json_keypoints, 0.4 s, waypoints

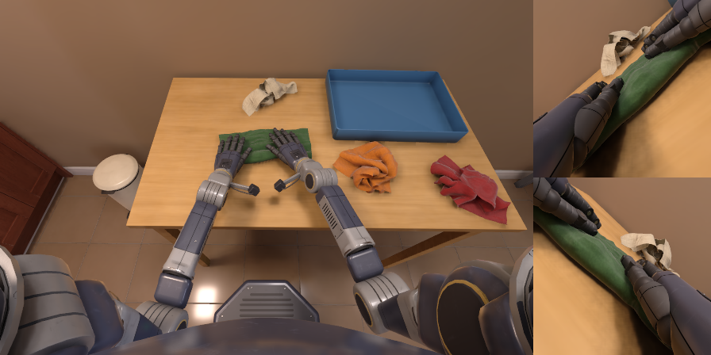R 569 -57 827, 36 15 -92, 85 36 39, 31, tips 56 104 75, 27 143 97, 5 156 99, -18 145 97, -40 123 85. L 542 101 828, 38 -5 -92, -92 11 -38, 30, tips 56 -103 75, 26 -143 97, 4 -153 102, -18 -145 97, -40 -123 85. Base. Head 0 60. Camera 97 0 1522, 50 0 -86, 0 -100 0
{"right": {"points": [526.5, -75.2, 937.6, 547.7, -66.0, 817.2, 590.6, -47.5, 836.8], "thumb": [55.7, 103.9, 74.6], "index": [26.8, 143.2, 97.3], "middle": [4.7, 156.0, 99.1], "ring": [-17.6, 144.8, 97.3], "little": [-39.9, 122.6, 85.2]}, "left": {"points": [496.2, 107.3, 938.6, 518.9, 103.5, 818.3, 564.5, 98.2, 837.3], "thumb": [55.9, -103.5, 75.1], "index": [26.4, -143.1, 96.8], "middle": [4.0, -153.3, 102.2], "ring": [-17.6, -144.5, 97.1], "little": [-39.8, -122.7, 84.8]}, "base": [0.0, 0.0, 0.000], "head": [0.000, 1.045]}

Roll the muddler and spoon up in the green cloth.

{"right": {"points": [539.1, -73.4, 933.1, 558.7, -65.7, 812.1, 602.7, -46.7, 831.5], "thumb": [54.8, 102.8, 76.9], "index": [26.7, 142.7, 97.6], "middle": [4.3, 156.6, 98.4], "ring": [-17.7, 144.8, 97.2], "little": [-40.0, 121.8, 85.4]}, "left": {"points": [509.4, 109.8, 935.2, 530.6, 107.3, 814.4, 577.3, 101.7, 833.4], "thumb": [56.8, -102.0, 76.3], "index": [26.3, -143.1, 96.7], "middle": [3.9, -153.4, 102.1], "little": [-39.8, -122.8, 84.7]}, "base": [-0.2, 0.0, 0.000]}
